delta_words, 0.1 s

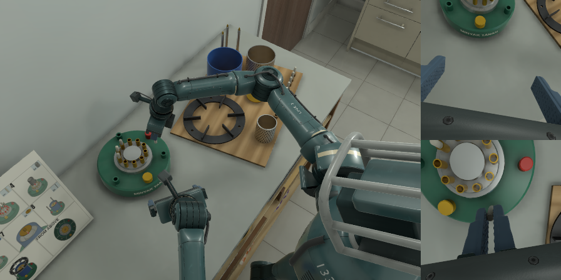R -161 953 710, -23 97 4, 19 1 98, 9. L -80 867 445, -24 76 61, 93 0 37, 110. Base. Camera 1127, 1 81 59, 100 -2 0

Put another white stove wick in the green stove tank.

R left 49 up 8 near 28 ccw 2 close 8 L right 0
